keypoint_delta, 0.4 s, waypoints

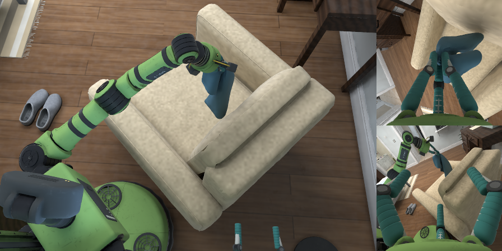R 148 727 34, 2 7 100, 99 -15 -1, 102. L 114 831 548, 53 80 29, 5 31 -95, 10. Camera 1782, 0 93 37, 100 0 0

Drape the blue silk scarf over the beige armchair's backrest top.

R500500500495501499504499500 L559493423542466494547466483
